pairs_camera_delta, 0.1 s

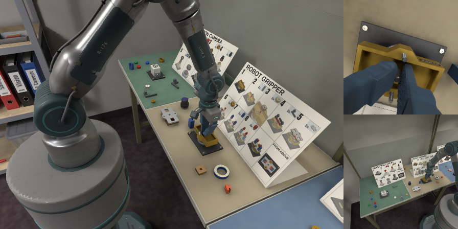R 139 69 940, 2 75 66, -39 -60 70, 7. Base. Camera 706, 0 -77 -63

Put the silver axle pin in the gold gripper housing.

position x=+0 y=+4 z=+4 grip=+1
